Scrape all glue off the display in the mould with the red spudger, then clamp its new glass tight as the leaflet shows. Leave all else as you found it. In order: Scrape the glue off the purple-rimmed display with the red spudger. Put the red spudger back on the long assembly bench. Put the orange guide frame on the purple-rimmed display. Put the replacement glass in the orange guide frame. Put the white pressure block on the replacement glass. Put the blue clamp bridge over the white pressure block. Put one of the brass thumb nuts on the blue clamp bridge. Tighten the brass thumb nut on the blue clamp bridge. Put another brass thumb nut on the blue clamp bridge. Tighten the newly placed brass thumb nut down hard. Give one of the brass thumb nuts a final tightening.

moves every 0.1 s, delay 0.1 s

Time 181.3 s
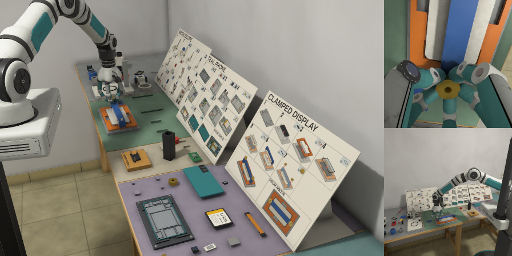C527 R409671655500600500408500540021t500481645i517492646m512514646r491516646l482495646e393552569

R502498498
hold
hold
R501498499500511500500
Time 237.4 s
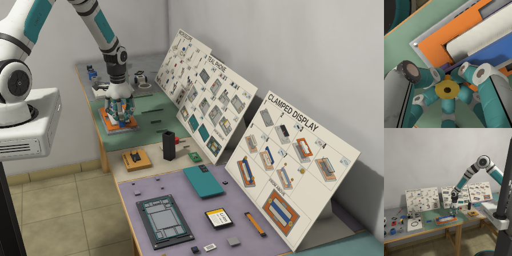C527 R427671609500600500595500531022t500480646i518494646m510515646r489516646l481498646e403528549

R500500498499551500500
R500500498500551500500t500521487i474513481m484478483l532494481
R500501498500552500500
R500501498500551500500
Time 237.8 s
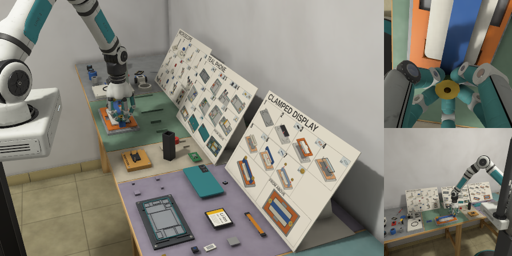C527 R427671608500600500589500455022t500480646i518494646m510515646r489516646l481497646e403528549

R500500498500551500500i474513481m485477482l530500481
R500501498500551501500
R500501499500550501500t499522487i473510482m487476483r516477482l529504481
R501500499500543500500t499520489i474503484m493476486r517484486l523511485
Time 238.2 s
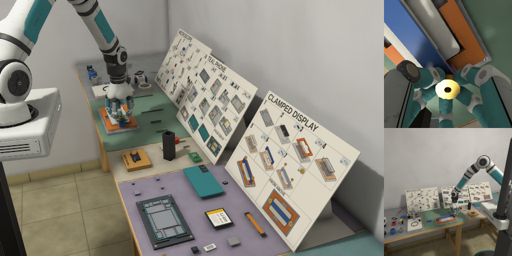C527 R427672608500600500531500405021t500480646i520500646m506517645r486511645l485489646e403528549

R501500499500533500500t499519489i474499485m496475486r518487486l519515486
R501500499499519500500t499516491i478497489m500478490r516491490l515514490
Rt499516491i477497488l515514490
R502500499500501500500t499518489i474499485m496475486r517487487l518515487
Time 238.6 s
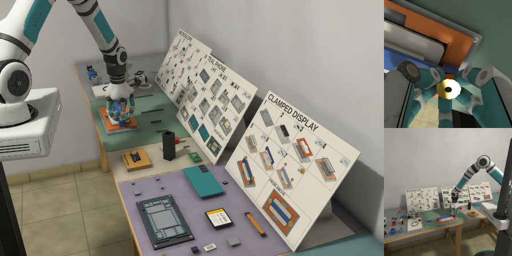C527 R427671608500600500481500402021t500481646i520499646m507517646r487512645l485490646e403528549

Rt499520488i470500482m493473483r518484485l520516485
Rt499522487i468502480m491471481r519482483l523516483
Rt499518490i473504484m490477485r515485487l519511487
Rt500507497i489501495m497490496r506494496l508505496
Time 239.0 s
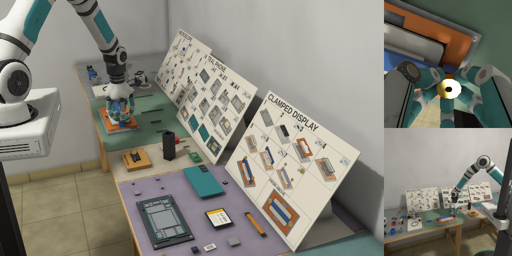C527 R427671608500600500480500402022t500480646i521498647m509518647r488514646l484491646e403528549

Rt500499500i501500500m501500500r499500500l500499500
Rm501500500l499500500
Rt500499500m501500500r500501500
Rt500500499i500499499m501500499l499500499
Rt500498499i502499499m502502499r500502499l498500499
Rt500496499i504498500m503503499r498504499l496499499
Rt500496500m503503500
Rt500498500r499502500
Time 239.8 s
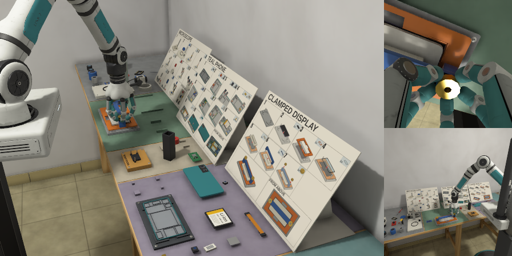C527 R427671608500600500480500402029t500476645i524497646m510520646r486517646l480490646e403528549

R501501499500498500500t500500501i501498500m503501501r499502501l497501501
R501501499500488500500t500500501i500497500r500502501l497502501
R501500499500476500500m503500500
R500501499500463500500i500498500
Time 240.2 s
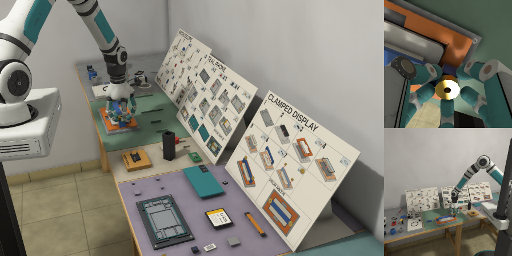C527 R427671608500600500488500401034t500475646i526494647m514522647r485519646l477490646e403528549

R501501499500454501500t500499500m501500500
R501501498500450501500
R501501499500449500500
R501501499501449500500
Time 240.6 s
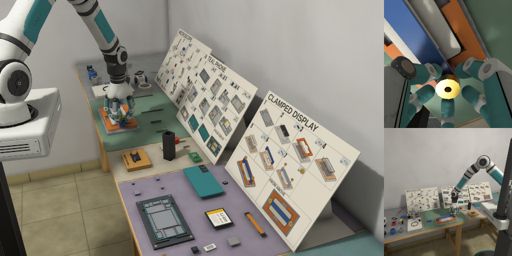C527 R427671608500600500551500414036t500474646i526492647m515522647r485520646l476491646e403528549

R501501499501449500500
R501501499500449500500
R500501499500449500500
R500501499500449500500i497496500
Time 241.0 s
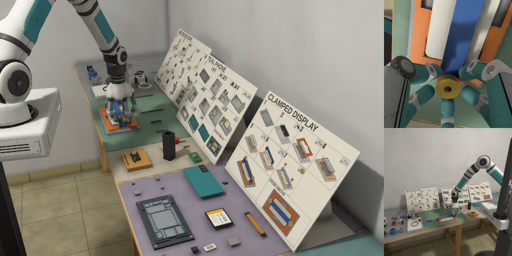C527 R428671608500600500597500476036t500474646i529499647m515522647r485520646l476491646e403528549

R499500498500449501500i496491500
R497500498499449501500i496486501
R500501499500449500500i499491500
R502501500500448500500i500497500r499501500l499500500
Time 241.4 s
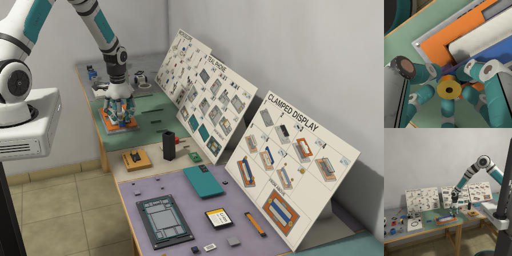C527 R427671608500600500586500551036t500474646i525494646m515522647r485520646l476491646e403528549

R502501499500449500500i501500500
R501501499500449500500
R501501499500449500500
R501501499500449500500
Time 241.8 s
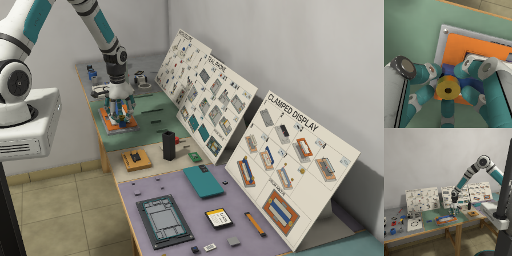C527 R427671608500600500524500597036t500474646i525491646m515522646r484521646l475491646e403528549

R501501499500449500500m501500500
R501501499500449500500
R501501499500449500500
R501501499500449500500
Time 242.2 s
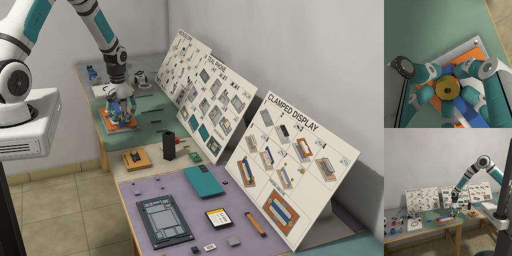C527 R427671608500600500448500585036t500474646i525492646m515522646r484521646l475491646e403528549

R501501499500449500500
R501501499500449500500
R501501499500449500500r501501501
R501501499500449500500
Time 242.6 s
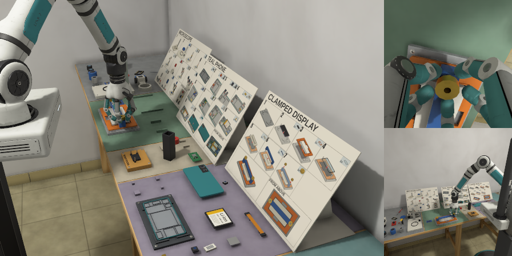C527 R427671608500600500403500523036t500474646i525492646m516522646r484521646l475491646e403528549

R501501499500449500500
R500501498500450500500
R501501499500455500500
R501501499500464500500l500501500
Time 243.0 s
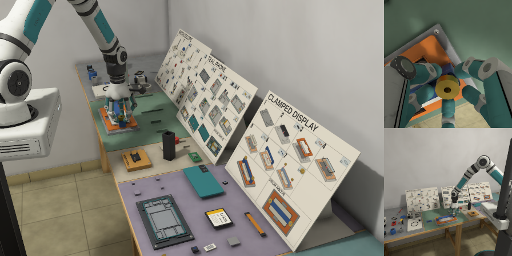C527 R427671608500600500415500448037t500474646i525492646m516522646r485522647l475491646e403528549

R501501499500477501500l499501501
hold
R502500499500498500500l499501501
Rl499501501
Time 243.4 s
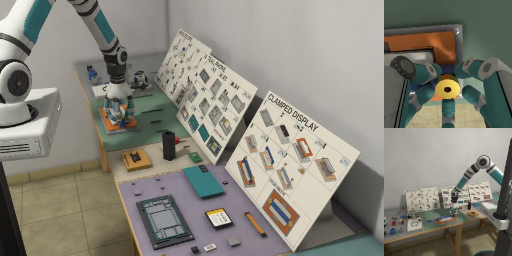C527 R427671608499600500439500421037t500474646i525492646m516522646r485522647l476491646e403528549

R501501499r500499499
Rt500503500i497501500m498497500r502496499l503501500
Rt500504500i496501500m498496500r503495500l505502500
Rt500504500m497496500
Rt500504500i496501500m497496500r503496500l505502500
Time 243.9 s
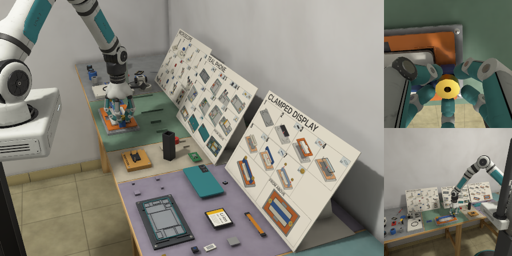C527 R427671608500600500440500420032t500476646i523492646m514520646r486519646l477493647e403528549

Rt500504500i496502500m497496500r503496500l505501500
Rt500500501i496502500m497496500r501499500l501500500
Rt500501500i499500500m500499500r501498499l502500499
Rt500512494i484505491m490487491r511485490l517505491
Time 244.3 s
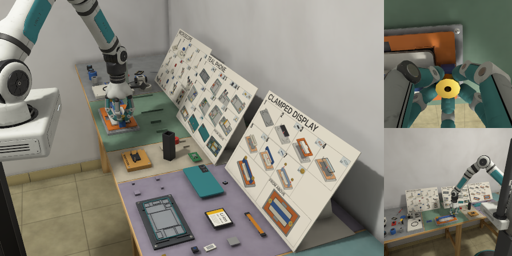C527 R427671608500600500440500420026t500478647i521493647m512516647r488517648l480494647e403528549

Rt500523486i471510479m482476479r519474478l531510479
Rt500528480i463512470m478470470r524468468l538512469
R501501499500508500500t500527481r523469469
R501501498500520500500
R501500498500533500500t500526482m478471472r523470470l536509471
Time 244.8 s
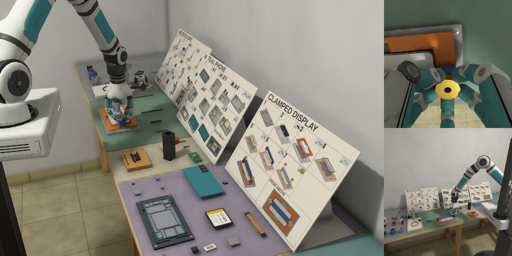C527 R427671608500600500435500424021t500481646i519494646m511514645r489515646l482496646e403528549

R501500498500544500500i465512472l537508471
R501500498500549500500
R501500498500551500500
R502500498500551501500m474474472r517466471l537505472
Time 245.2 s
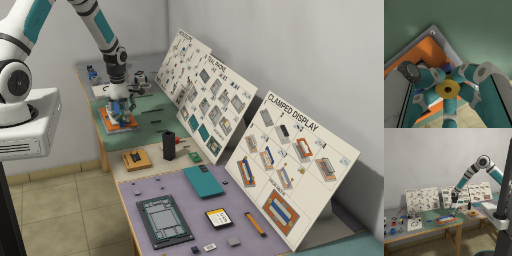C527 R427671609500600500403500475021t500481646i519493646m513513645r493517646l482497646e403528549

R501500498500551501500
R501500498499551500500i465513471r519468471l537503471
R501500498499551500500
R501500498500551500500
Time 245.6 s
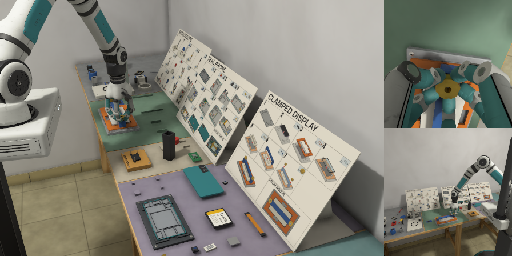C527 R427671609500600500413500550021t500481646i519492646m512514645r490515646l482496646e403528549

R501500497500551501500
R501500497500551501500
R501500497499552500500
R500500497499552500500m474474471l538503471
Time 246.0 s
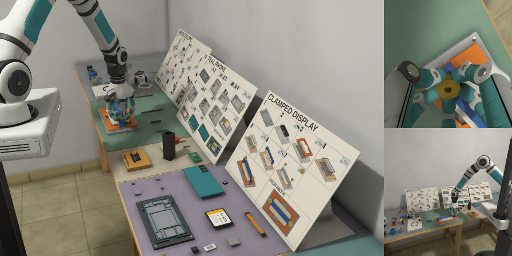C527 R427672609500600501474499596021t500481646i519494646m512514645r491515646l482496646e403528549

R500500497500551501500
R500500498500550501500m472475471r517467471l538499471
R500500498500544501500
R500500498500534500500i466516471m469477471r515466472l538496471
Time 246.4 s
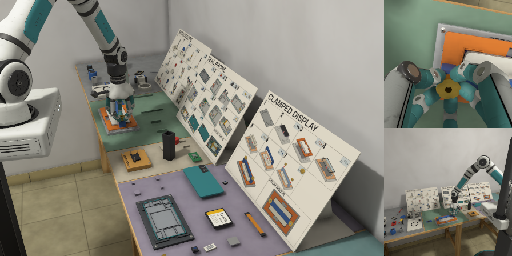C527 R427672608500600500548500588021t500481645i518491646m515512645r493516646l482499645e403528549

R500500498500520500500i467520471r513465472l539493471
R500500499500508500500t501526482i468523471m466480471l539490472
Rt501526482i469524471m465480471r511464472l539489471
Rt501527482m465481471r510464472l540488471
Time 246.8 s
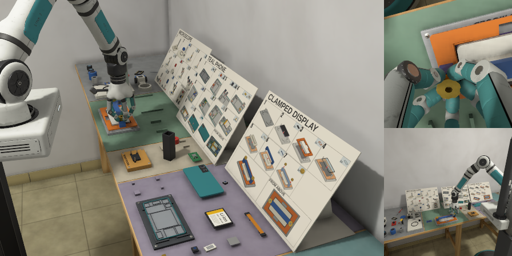C527 R428672608500600500572500569021t500481646i518490645m516510645r495517645l482500645e403528549

Rt501522486i472518477m470483477r510469477l535491477
Rt500509496i489507494m487493494r505488494l513499494
Rt500499500i500500501m500499500r501500500l500501500
Ri501500500m500501500r499500500l500499500
Rt500499499r499500499l500498499
